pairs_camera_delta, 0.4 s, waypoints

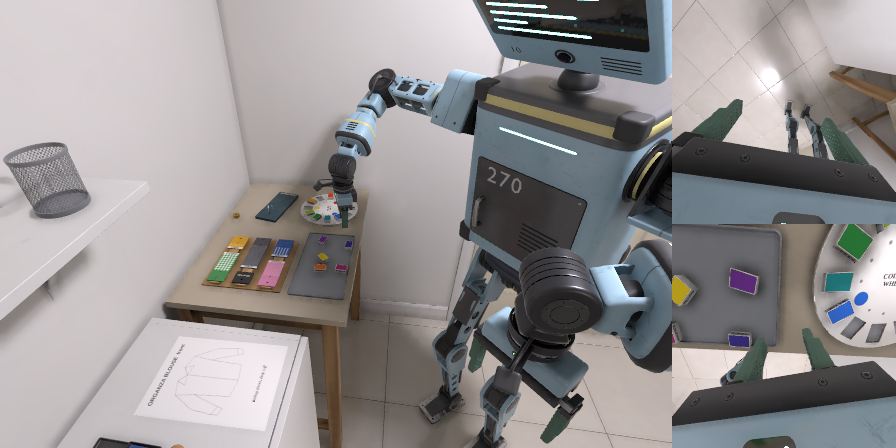R 27 -15 1280, 3 82 57, -13 -57 82, 50. L 246 242 513, 3 82 57, -53 -47 70, 110. Base. Camera 786, -3 -82 -57

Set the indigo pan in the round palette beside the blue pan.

R: position x=+16 y=+58 z=-57 rotation rx=+0.4 ry=+15.1 rz=+10.8 | L: position x=+0 y=+0 z=+0 | base forward=+0 left=+0 turn_left=+0.0
